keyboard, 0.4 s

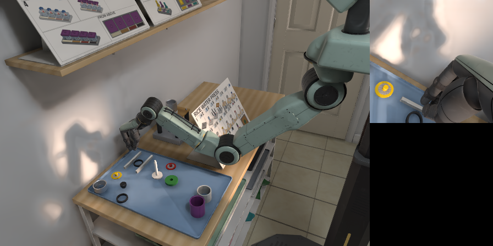R -282 749 1014, -4 100 2, -82 -5 57, 0, tips 19 45 148, 30 60 150, 8 63 149, -13 49 73. Base. Camera 877, -3 53 85, 100 6 0

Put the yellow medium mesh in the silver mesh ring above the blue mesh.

> a55 f41 s37 k1 q1 l2 z32 thumb 0 -12 1 index 0 16 0 middle 0 14 1 ring 0 -1 5
